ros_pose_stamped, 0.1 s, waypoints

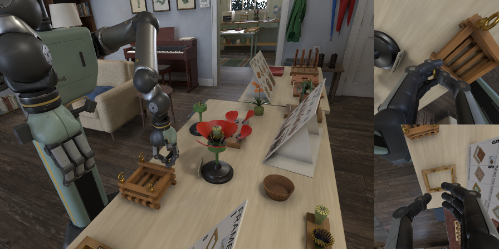R 526 -372 321, 0 0 -100, 99 -12 0, 20, tips 0 -20 145, 23 18 147, 0 18 146, -23 18 147. L 555 -50 112, 0 1 -100, -77 -63 -1, 0, tips 0 3 144, 23 3 144, 0 -9 148, -23 0 144. Base. Camera 919 -588 607, -39 79 -48, 91 41 -7
right_pose: {position: {x: 0.5259, y: -0.3719, z: 0.3214}, orientation: {x: 0.747, y: 0.665, z: 0.000, w: 0.000}}
right_gripper: {position: 0.0196}
right_thumb: {thumb_x: 0.0000, thumb_y: -0.0197, thumb_z: 0.1450}
right_index: {index_x: 0.0230, index_y: 0.0182, index_z: 0.1467}
right_middle: {middle_x: 0.0000, middle_y: 0.0177, middle_z: 0.1463}
right_ring: {ring_x: -0.0230, ring_y: 0.0179, ring_z: 0.1466}
left_pose: {position: {x: 0.5550, y: -0.0497, z: 0.1117}, orientation: {x: -0.903, y: 0.429, z: 0.001, w: 0.005}}
left_gripper: {position: 0.0000}
left_thumb: {thumb_x: 0.0000, thumb_y: 0.0026, thumb_z: 0.1445}
left_index: {index_x: 0.0230, index_y: 0.0030, index_z: 0.1438}
left_middle: {middle_x: 0.0000, middle_y: -0.0093, middle_z: 0.1482}
left_ring: {ring_x: -0.0230, ring_y: -0.0004, ring_z: 0.1441}
base: {forward: 0.0000, left: 0.0000, turn_left: 0.000}

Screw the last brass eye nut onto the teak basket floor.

right_pose: {position: {x: 0.5264, y: -0.3718, z: 0.3215}, orientation: {x: 0.747, y: 0.665, z: -0.001, w: 0.001}}
right_gripper: {position: 0.0204}
right_thumb: {thumb_x: 0.0000, thumb_y: -0.0190, thumb_z: 0.1451}
right_index: {index_x: 0.0230, index_y: 0.0183, index_z: 0.1467}
right_middle: {middle_x: 0.0000, middle_y: 0.0176, middle_z: 0.1463}
right_ring: {ring_x: -0.0230, ring_y: 0.0177, ring_z: 0.1463}
left_pose: {position: {x: 0.5566, y: -0.0492, z: 0.1101}, orientation: {x: -0.820, y: 0.572, z: 0.003, w: 0.001}}
left_thumb: {thumb_x: 0.0000, thumb_y: -0.0079, thumb_z: 0.1391}
left_index: {index_x: 0.0230, index_y: 0.0025, index_z: 0.1438}
left_middle: {middle_x: 0.0000, middle_y: 0.0033, middle_z: 0.1436}
left_ring: {ring_x: -0.0230, ring_y: -0.0008, ring_z: 0.1441}
base: {forward: -0.0001, left: 0.0004, turn_left: 0.000}
